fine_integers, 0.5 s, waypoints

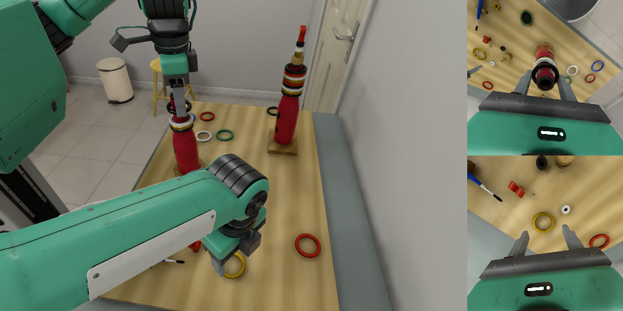R 647 -240 65, 0 1 -100, 64 76 1, 71. L 503 15 240, -1 0 -100, -30 95 1, 54. Base. Camera 659 -464 542, -5 73 -69, 100 8 1
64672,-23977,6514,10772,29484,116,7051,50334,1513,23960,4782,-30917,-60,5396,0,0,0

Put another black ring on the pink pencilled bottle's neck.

64676,-23991,6531,10773,29482,119,7051,50297,1509,21469,4788,-30984,-19,6997,5,2,0
